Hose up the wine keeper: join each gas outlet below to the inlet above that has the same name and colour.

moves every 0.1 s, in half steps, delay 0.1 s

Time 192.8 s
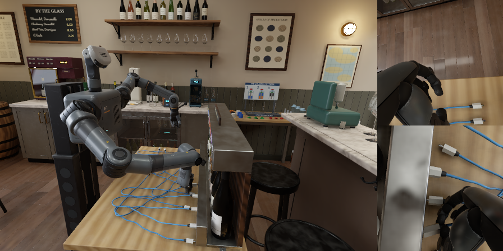C517 R506653483535573558451568445000t511543604i525554610m506545563r486543556e434586416 L480615617531580449535440428011t517473607i526435609m506456575r487460567e395526631

R527500508501498499500
R518500502
R511498498t509507498i499485489 L503500497
R509498495
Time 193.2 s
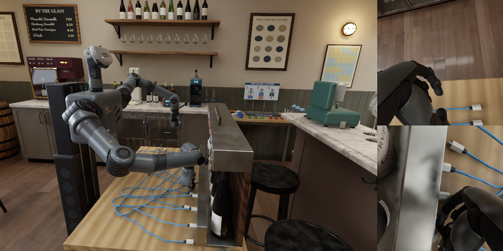C517 R507653484534573560452568444000t510543604i524554611m506545563r486543556e436586417 L481616618531580449536440428011t517473607i526435609m506456575r487460567e394526631

hold
R500502494500504500500 L504502499
R488506492499504501500
R476508495
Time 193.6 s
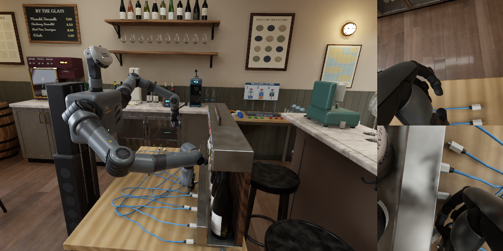C517 R506654483534573559451567445000t511542605i524553611m506545563r486543556e435587416 L481616618531580449536440428011t517473607i526435609m506456575r487460567e394526632

R468504497 L501498499
R459500503t507510496 L500498500
R452500504t506507498i499489493
R452500504t506504499i499491494
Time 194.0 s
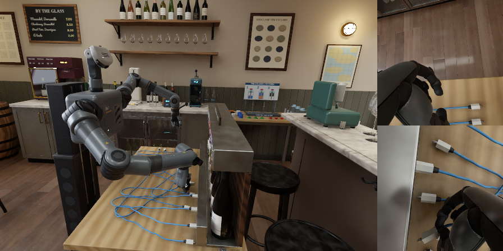C517 R496654483535573558451567445000t512540606i524553611m506545563r486543556e431587412 L482616618531580449536440428011t517473607i526435609m506456575r487460567e395526631

R456500503e479508484
R472500502
hold
hold
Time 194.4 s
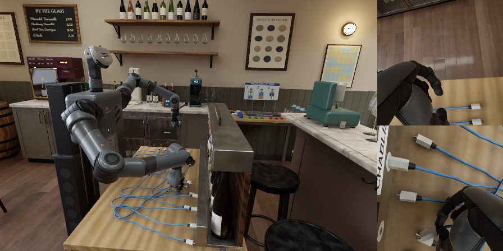C517 R491654483535573558451567445000t513539606i524553611m506545563r486543556e428588409 L481616617531580449536440428011t517473607i526435609m506456575r487460567e395526631

hold
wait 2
R500498500
hold
hold
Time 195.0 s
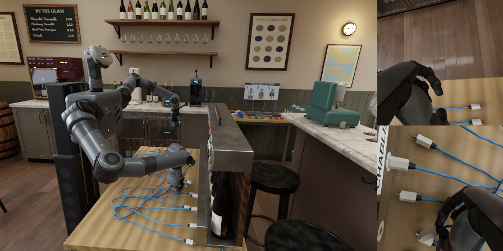C517 R491654484535573559451567445000t513539606i524553611m506545563r486543556e428588409 L481616618531580449536440428011t517473607i526435609m506456575r487460567e395526631

R508500500502512496500
R517500501502524490500
R520500501502530487500
R521498499501532486500
